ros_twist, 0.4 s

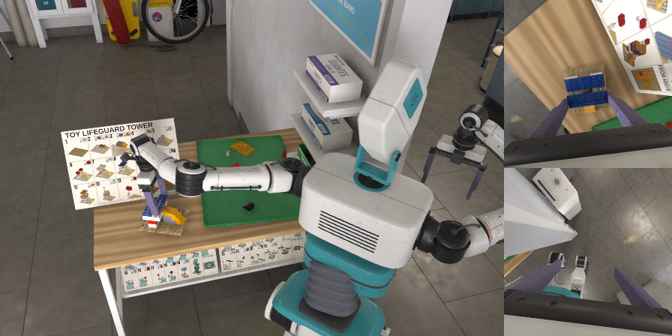R 330 -174 303, 0 0 -100, 0 -100 0, 128. L -80 693 95, 5 -11 -99, 91 41 0, 95. Base. Camera -912 -221 1246, 65 41 -64, 54 -84 2

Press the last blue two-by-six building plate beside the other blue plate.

right_twist: {linear: {x: 0.000, y: 0.000, z: 0.000}, angular: {x: 0.00, y: 0.00, z: 0.00}}
right_gripper: {position: 0.128}
left_twist: {linear: {x: -0.005, y: 0.002, z: -0.016}, angular: {x: 0.00, y: 0.00, z: 0.00}}
left_gripper: {position: 0.085}
cmd_vel: {linear: {x: 0.000, y: 0.000}, angular: {z: 0.000}}
